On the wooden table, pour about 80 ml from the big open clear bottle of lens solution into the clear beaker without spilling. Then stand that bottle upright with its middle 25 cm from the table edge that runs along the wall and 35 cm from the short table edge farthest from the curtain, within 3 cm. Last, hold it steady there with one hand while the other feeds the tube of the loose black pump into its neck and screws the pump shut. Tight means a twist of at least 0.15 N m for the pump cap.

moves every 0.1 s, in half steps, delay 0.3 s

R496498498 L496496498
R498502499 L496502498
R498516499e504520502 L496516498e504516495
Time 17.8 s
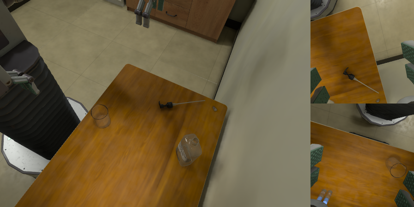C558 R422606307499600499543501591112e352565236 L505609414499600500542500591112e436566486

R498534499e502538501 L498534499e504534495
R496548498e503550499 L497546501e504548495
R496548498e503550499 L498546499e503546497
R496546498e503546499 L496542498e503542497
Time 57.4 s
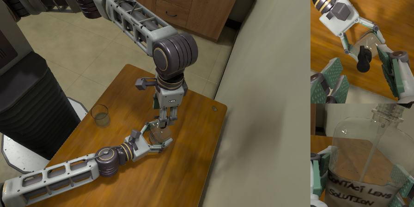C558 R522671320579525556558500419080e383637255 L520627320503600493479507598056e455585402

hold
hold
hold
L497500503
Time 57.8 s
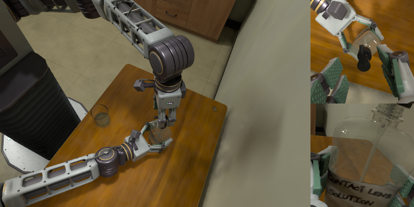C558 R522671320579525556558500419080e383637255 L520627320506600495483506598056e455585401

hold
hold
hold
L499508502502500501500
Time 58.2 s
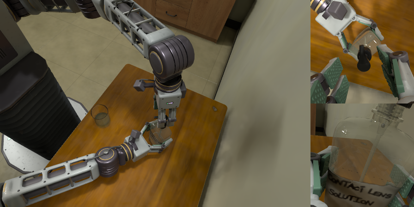C558 R522671320579525556558500419080e383637255 L520627320506600495483506598056e455585402

L503520503504500502500
L505540504505500504500
L505554504504500506488
L504560502504500506500
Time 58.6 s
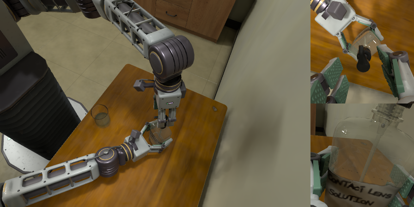C558 R522671320579525556558500419080e383637255 L520628320505600496483505598056e455585402

L502552501505500504500
L498540499
L497528501502498501500
L497512503
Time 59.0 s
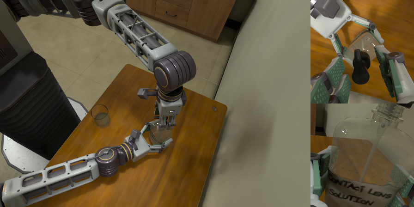C558 R522671320579525556558500419080e383637255 L521637321502600498483502598049e456591398

hold
hold
L497498501500500500477
hold
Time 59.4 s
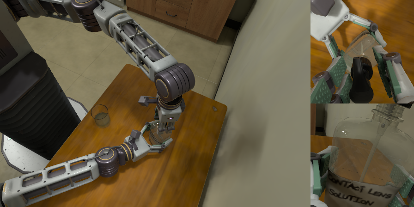C558 R522671320579525556558500419080e383637255 L522645320500600500482500598044e456594397

L497498501
hold
hold
hold
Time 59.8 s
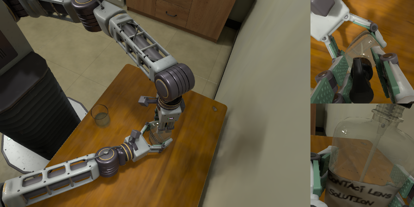C558 R522671320579525556558500419080e383637255 L522645320500600500482500598031e456594397

L497498503500500500493
L497498503500500500504
hold
hold
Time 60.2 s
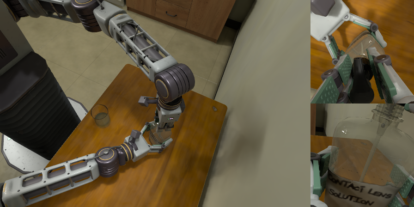C558 R522671320579525556558500419080e383637255 L522645320500600501482500598026e456594397

hold
hold
L497500503
L497502503500504500500e495500485
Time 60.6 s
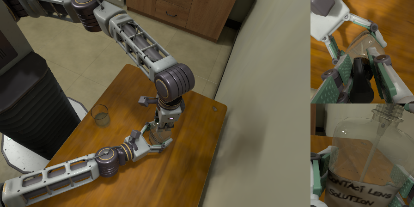C558 R522671320579525556558500419080e383637255 L522645320500600500482500598026e456594397

L497502503500526500500
L497502503500550500500
L498502504500570500500
L498502504500580500500
